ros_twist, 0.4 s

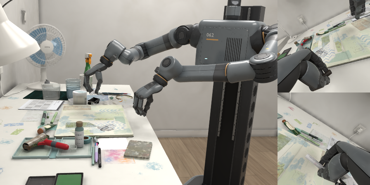R 504 -458 111, 5 9 -100, 62 -79 -4, 8, tips 16 32 124, 24 57 125, 6 57 125, -13 55 121. L 484 -187 68, -9 -13 -99, -90 42 2, 9, tips 17 -31 123, 24 -57 124, 6 -57 125, -13 -50 121. Camera 1431 489 415, -78 -58 -23, -60 80 5

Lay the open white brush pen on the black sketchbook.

right_twist: {linear: {x: -0.001, y: -0.002, z: -0.105}, angular: {x: -0.21, y: 0.11, z: 0.12}}
right_gripper: {position: 0.000}
right_thumb: {thumb_x: 0.000, thumb_y: 0.000, thumb_z: 0.000}
right_index: {index_x: 0.000, index_y: 0.000, index_z: 0.000}
right_middle: {middle_x: 0.000, middle_y: 0.000, middle_z: 0.000}
right_ring: {ring_x: 0.000, ring_y: 0.000, ring_z: 0.000}
left_twist: {linear: {x: -0.004, y: 0.002, z: -0.100}, angular: {x: 0.30, y: -0.22, z: -0.30}}
left_gripper: {position: 0.000}
left_thumb: {thumb_x: 0.000, thumb_y: -0.004, thumb_z: -0.002}
left_index: {index_x: 0.000, index_y: 0.002, index_z: 0.000}
left_middle: {middle_x: 0.000, middle_y: 0.000, middle_z: 0.000}
left_ring: {ring_x: 0.000, ring_y: -0.003, ring_z: 0.000}
